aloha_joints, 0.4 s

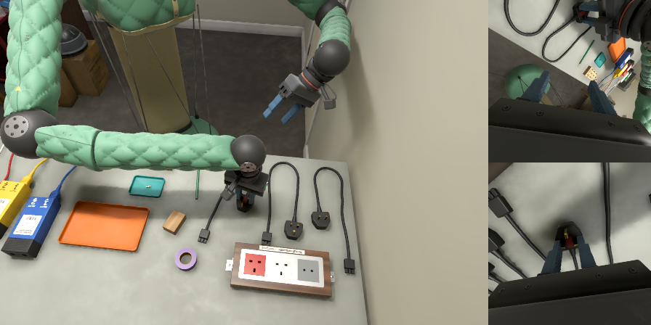R joints 61 29 -76 90 -116 89 -68, 812 -76 37, 0 0 -100, -82 -57 0, 28. L joints 48 40 -49 107 91 -84 44, 717 90 198, -15 -60 -79, -12 -78 62, 70. Torso joints 758. Camera 1160 -330 802, -48 34 -81, 55 83 2
[0.830, 0.690, -0.848, 1.862, 1.592, -1.459, 0.763, 0.64, 1.067, 0.515, -1.325, 1.563, -2.017, 1.546, -1.184, 0.25, 0.758]

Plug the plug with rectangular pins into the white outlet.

[0.811, 0.662, -0.826, 1.821, 1.619, -1.419, 0.722, 0.64, 1.069, 0.585, -1.267, 1.683, -2.028, 1.453, -1.177, 0.00, 0.758]
